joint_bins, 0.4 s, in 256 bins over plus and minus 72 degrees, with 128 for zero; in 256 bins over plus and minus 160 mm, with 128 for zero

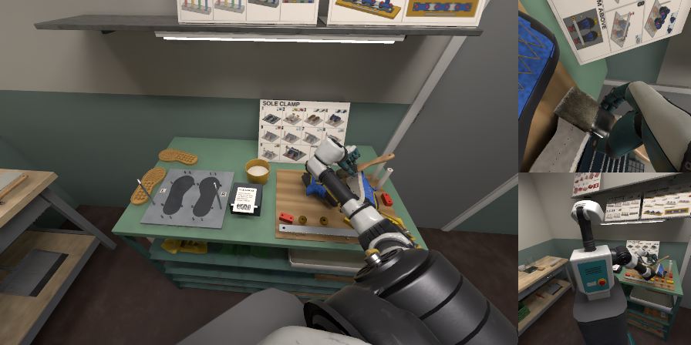R joints 10 43 82 -13 -86 23, 358 -661 122, -51 -50 -70, 71 -71 -1, 45, tips 16 17 124, 23 76 125, 7 76 126, -10 43 56, -22 42 51. Torso joints 415. Base. Head -30 45. Camera 63 -47 670, 61 -35 -71, -50 -87 0

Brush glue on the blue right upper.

149 116 96 112 148 125 81 128 128 128 128 128 128 128 128 128 128 128 128 128 128 128 128 128 128 128 128 128
